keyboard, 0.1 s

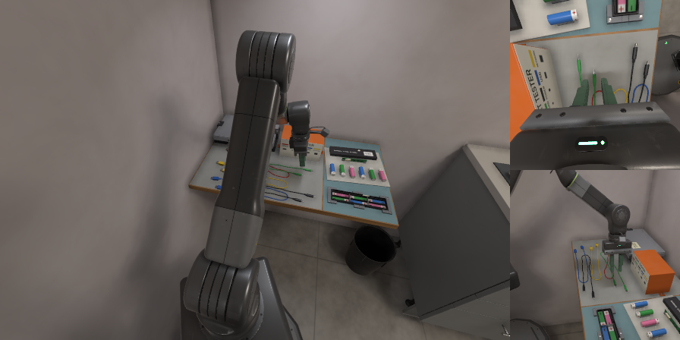R 197 625 659, 19 98 -5, -23 -1 -97, 23. Camera 1516, 0 72 70, 100 0 0

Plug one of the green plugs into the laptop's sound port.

> a3 f8 w1
